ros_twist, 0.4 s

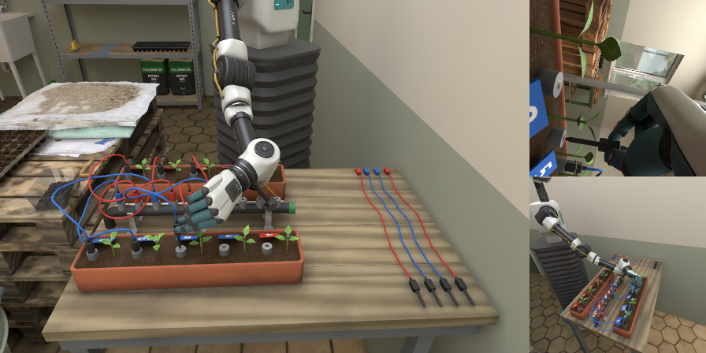R 494 -641 136, -41 -82 -40, 83 -52 21, 1, tips 13 35 125, 16 56 126, 6 46 63, -10 43 56, -22 42 51. Base. Camera 1002 -859 586, -65 54 -53, 64 77 1

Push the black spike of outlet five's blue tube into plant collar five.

twist: {linear: {x: 0.001, y: 0.001, z: -0.017}, angular: {x: 0.00, y: 0.00, z: 0.00}}
gripper: {position: 0.000}
thumb: {thumb_x: 0.000, thumb_y: 0.000, thumb_z: 0.000}
index: {index_x: 0.000, index_y: 0.000, index_z: 0.000}
middle: {middle_x: 0.000, middle_y: 0.000, middle_z: 0.000}
ring: {ring_x: 0.000, ring_y: 0.000, ring_z: 0.000}
little: {little_x: 0.000, little_y: 0.000, little_z: 0.000}
cmd_vel: {linear: {x: 0.000, y: 0.000}, angular: {z: 0.000}}
